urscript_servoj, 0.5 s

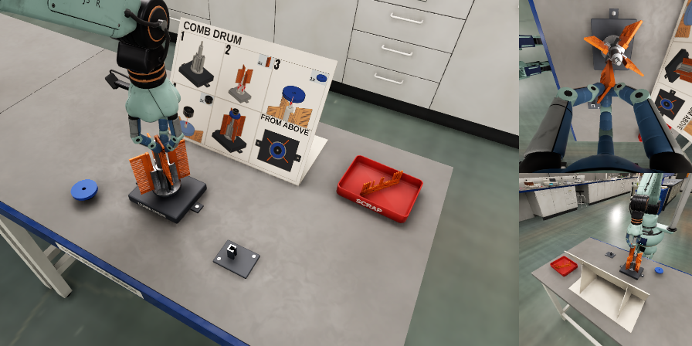R joints -15 23 94 -1 56 36, 487 134 196, -1 2 -100, 93 -36 -2, 0, tips 0 -10 146, 5 4 145, -5 4 145. Torso joints 284. Base. Camera 163 -342 704, 55 41 -73, 60 -80 1
servoj([-0.2584, 0.4101, 1.6429, -0.0144, 0.9707, 0.6297])
rq_move(255)
set_thumb([0.000, -0.010, 0.146])
set_index([0.005, 0.004, 0.145])
set_middle([-0.005, 0.004, 0.145])
set_torso([0.284])
set_base([0.000, 0.000, 0.0000])

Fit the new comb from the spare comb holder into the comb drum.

servoj([-0.2570, 0.4434, 1.6691, -0.0149, 0.9112, 0.6292])
rq_move(227)
set_thumb([0.000, 0.009, 0.134])
set_index([-0.017, -0.010, 0.127])
set_middle([0.016, -0.010, 0.127])
